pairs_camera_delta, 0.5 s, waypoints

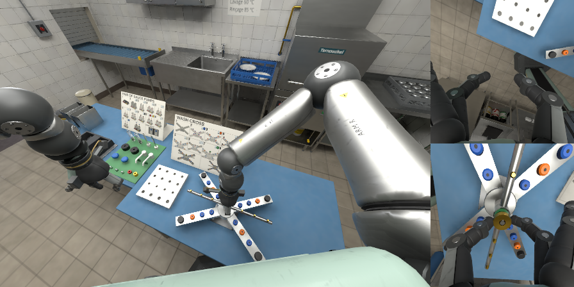R 51 256 621, 1 63 77, 5 -77 63, 24, tips 0 -22 145, 23 96 135, 0 20 146, -23 96 135. L -355 143 473, -9 67 74, 99 11 2, 38, tips 0 29 145, 23 -102 129, 0 -27 146, -23 -102 130. Base. Head -7 47. Camera 779, 0 -68 -73

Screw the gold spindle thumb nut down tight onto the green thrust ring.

R: position x=+0 y=+0 z=+0 rotation rx=+0.6 ry=+39.1 rz=+42.2 grip=-15 thumb thumb_x=+0 thumb_y=+15 thumb_z=-5 index index_x=+0 index_y=-10 index_z=+6 middle middle_x=+0 middle_y=-23 middle_z=-9 ring ring_x=+0 ring_y=-9 ring_z=+7 | L: position x=+0 y=+0 z=+0 rotation rx=-0.2 ry=+0.0 rz=-0.1 thumb thumb_x=+0 thumb_y=+0 thumb_z=+0 index index_x=+0 index_y=+0 index_z=+0 middle middle_x=+0 middle_y=+0 middle_z=+0 ring ring_x=+0 ring_y=-2 ring_z=-1 | base forward=+0 left=+0 turn_left=+0.0
